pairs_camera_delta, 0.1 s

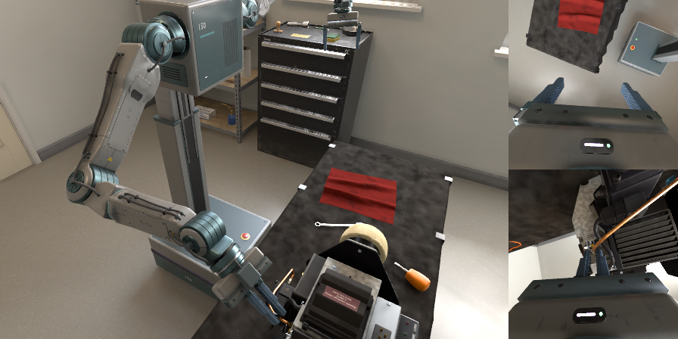R 42 277 593, 68 73 -5, 65 -57 50, 10. L 342 -482 1216, 5 94 35, -96 -5 26, 110. Camera 776, 0 -80 -60

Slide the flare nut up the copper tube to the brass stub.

R: position x=+8 y=+4 z=-5 rotation rx=-3.2 ry=-6.6 rz=-8.7 grip=-10 | L: position x=+1 y=+0 z=+0
